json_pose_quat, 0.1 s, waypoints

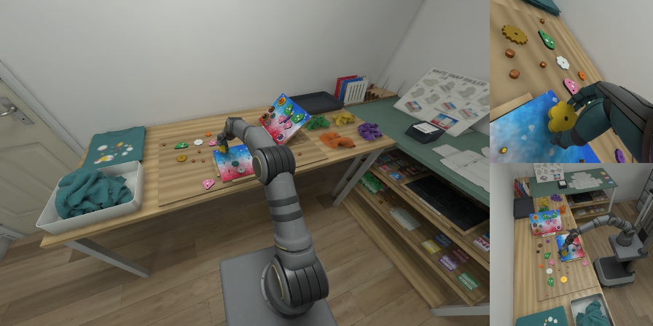R 665 85 69, 0 0 -100, 94 33 0, 50, tips 12 6 105, 18 69 105, 3 68 105. Base. Camera 18 139 622, 67 -17 -72, -25 -97 0
{"arm": {"position": [0.665, 0.085, 0.069], "rotation": [0.000, -0.579, -0.815, 0.000], "gripper": 0.050, "thumb": [0.012, 0.006, 0.105], "index": [0.018, 0.069, 0.105], "middle": [0.003, 0.068, 0.105]}, "base": [0.000, 0.000, 0.000]}

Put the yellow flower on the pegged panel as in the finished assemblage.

{"arm": {"position": [0.666, 0.086, 0.061], "rotation": [0.000, -0.586, -0.811, 0.000], "gripper": 0.036, "thumb": [0.014, 0.028, 0.102], "index": [0.017, 0.056, 0.103], "middle": [0.003, 0.062, 0.104]}}
